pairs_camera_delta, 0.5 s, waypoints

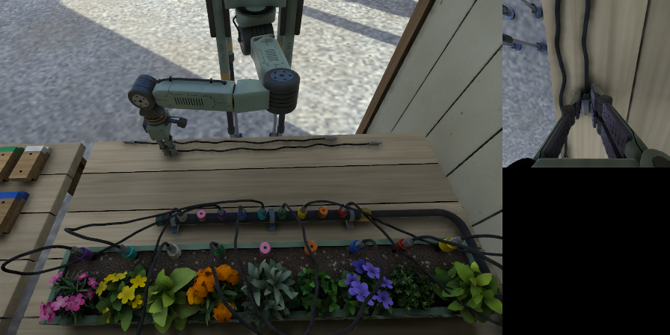R -279 -66 888, 2 55 83, 2 83 -55, 14. Base. Camera 716, -2 -55 -83

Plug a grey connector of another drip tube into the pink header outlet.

position x=+17 y=-11 z=-59 rotation rx=-15.3 ry=+15.9 rz=+4.8 grip=-14 | base forward=+0 left=+0 turn_left=+0.0
